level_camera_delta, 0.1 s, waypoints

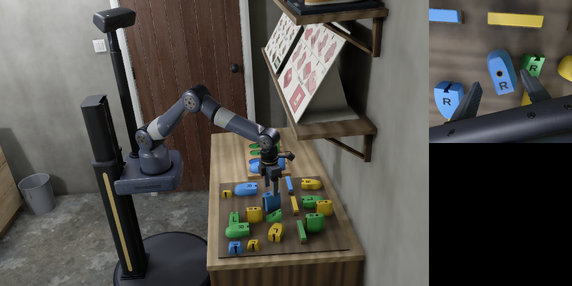R 135 904 1327, 0 100 0, 32 0 -95, 64. Base. Camera 1005, -5 45 89, 99 10 0

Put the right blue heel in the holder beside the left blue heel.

R499505500 B500500500
